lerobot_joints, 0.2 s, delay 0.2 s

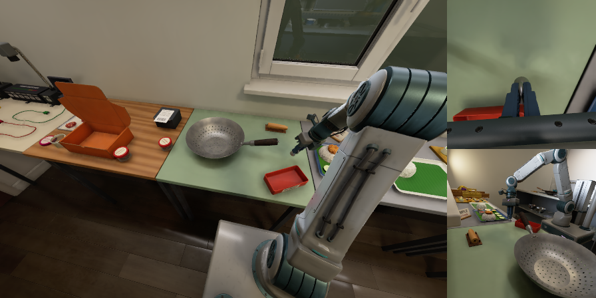R joints 13 24 -5 109 26 48 -58, 534 -80 83, 11 27 -96, 40 -89 -20, 6. Torso joints 448. Base. Camera 0 167 634, 64 14 -75, 21 -98 0
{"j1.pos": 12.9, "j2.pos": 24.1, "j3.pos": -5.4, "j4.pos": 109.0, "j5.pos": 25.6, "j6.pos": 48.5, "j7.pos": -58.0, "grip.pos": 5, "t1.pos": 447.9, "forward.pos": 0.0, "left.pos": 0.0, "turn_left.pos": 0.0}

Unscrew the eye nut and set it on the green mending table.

{"j1.pos": -3.7, "j2.pos": 30.3, "j3.pos": -20.0, "j4.pos": 106.8, "j5.pos": 15.1, "j6.pos": 45.1, "j7.pos": -21.5, "grip.pos": 1, "t1.pos": 448.2, "forward.pos": 0.0, "left.pos": 0.0, "turn_left.pos": 0.0}
